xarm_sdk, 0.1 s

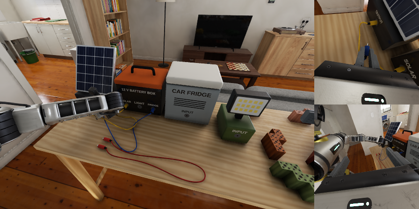R 263 -170 354, 10 99 -7, 99 -10 -5, 110. L 512 401 68, 33 66 -67, 90 -44 1, 13. Base. Camera 123 22 491, 76 20 -62, 25 -97 0
right.set_servo_cartesian([262.7, -169.9, 354.2, -145.0, -85.1, 49.1])
right.set_gripper_position(850)
left.set_servo_cartesian([512.0, 400.5, 68.4, 179.5, -47.8, 64.0])
left.set_gripper_position(101)
base.move(0.0, 0.0, 0.0)

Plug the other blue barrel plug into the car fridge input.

right.set_servo_cartesian([262.8, -170.0, 354.1, -144.7, -85.1, 48.9])
left.set_servo_cartesian([511.5, 370.0, 88.5, 179.8, -48.0, 57.0])
left.set_gripper_position(0)
